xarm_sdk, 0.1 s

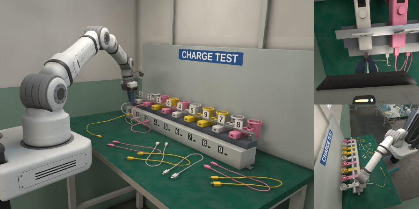R 723 325 121, 16 -2 -99, -17 -99 0, 11. Base. Camera -308 -822 472, 72 66 -23, 68 -73 2
arm.set_servo_cartesian([722.6, 324.5, 121.4, -179.8, -9.2, -9.9])
arm.set_gripper_position(88)
base.move(0.0, 0.0, 0.0)

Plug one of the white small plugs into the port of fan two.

arm.set_servo_cartesian([726.5, 324.4, 122.1, -180.2, -9.0, -10.3])
arm.set_gripper_position(0)
base.move(0.1, 0.0, 0.0)
